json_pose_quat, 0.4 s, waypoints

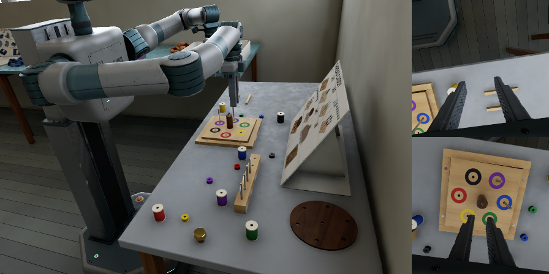R 539 151 137, 0 0 -100, 0 100 0, 22. L 375 427 162, 0 -1 -100, 0 100 -1, 52. Base. Camera 810 -837 583, -33 80 -50, 94 33 -10
{"right": {"position": [0.539, 0.151, 0.137], "rotation": [0.002, 0.000, 1.000, 0.001], "gripper": 0.022}, "left": {"position": [0.375, 0.427, 0.162], "rotation": [0.001, 0.001, 1.000, -0.003], "gripper": 0.052}, "base": [0.000, 0.000, 0.000]}

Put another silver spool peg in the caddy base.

{"right": {"position": [0.602, -0.005, 0.133], "rotation": [0.000, 0.001, 1.000, -0.001]}, "left": {"rotation": [0.001, 0.001, 1.000, -0.002]}}
